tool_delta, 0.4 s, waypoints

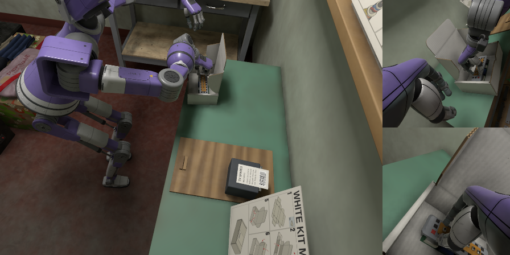R 107 868 950, 1 100 0, 100 -1 1, 9, tips 15 29 124, 15 61 125, 7 45 62, -10 42 56. L 48 727 1144, 14 98 -16, -66 21 72, 21, tips 15 -29 124, 21 -64 125, 4 -65 125, -12 -65 122. Base. Camera 1674, 4 81 58, 100 -5 0

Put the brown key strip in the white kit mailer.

R499500502501500500503t500497500i500502500m500500500r500500500 L499499501500500500499t499501500m500499500r500500500 B500500500
